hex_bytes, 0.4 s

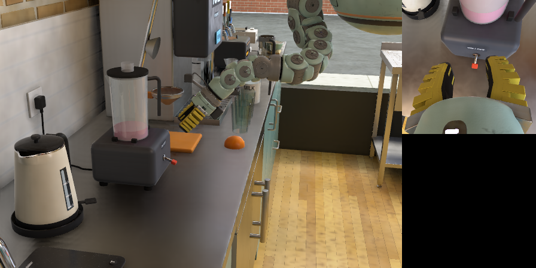R -47 472 1365, -71 71 -5, -9 -2 100, 47. Camera 663, 0 35 94, 100 0 0

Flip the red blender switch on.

4847A49BD7CD839853797
